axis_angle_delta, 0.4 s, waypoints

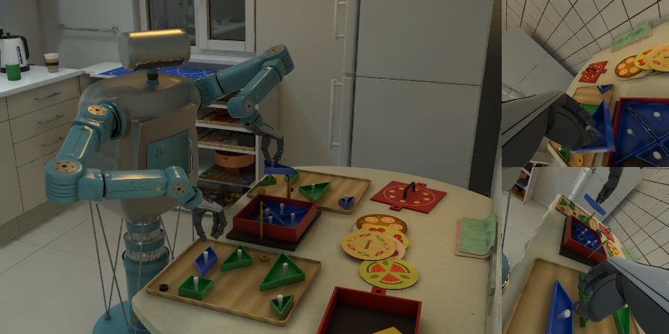R 446 -169 854, 0 0 -100, 33 94 0, 20, tips 15 29 124, 24 65 125, 7 65 125. L 412 214 964, 1 2 -100, -43 -90 -2, 4, tips 15 -36 124, 24 -55 125, 6 -56 126. Base. Camera 1395 -1309 1614, -54 77 -35, 82 57 -1

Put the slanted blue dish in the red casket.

right position: 0.0 -2.0 -1.4; rotation: -0.70 0.10 0.71 0.7; gripper: 2.1; thumb: 0.0 0.0 0.0; index: 0.0 0.0 0.0; middle: 0.0 0.1 0.0
left position: 0.3 -13.2 -1.6; rotation: 0.00 0.00 -1.00 19.4; gripper: 0.0; thumb: 0.1 -0.9 -0.3; index: -0.1 0.4 -0.2; middle: 0.0 0.5 -0.2
base: 0.0 0.0 0.0
